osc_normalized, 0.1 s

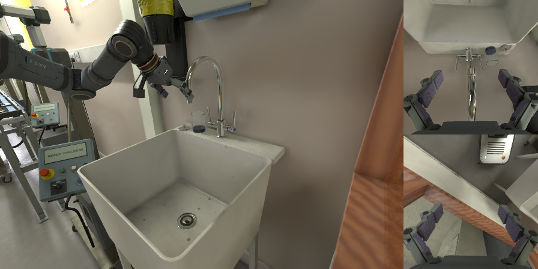R 308 -303 1219, 0 0 -100, 0 100 0, 106. L 471 472 1095, 32 55 -77, -86 51 1, 106. Camera 631 -144 1227, -13 91 -40, 99 12 -6

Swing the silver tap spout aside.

[0.000, 0.000, 0.000, 0.000, 0.000, 0.000, -1.00, 0.004, 0.002, 0.000, 0.000, 0.001, 0.007, -1.00]
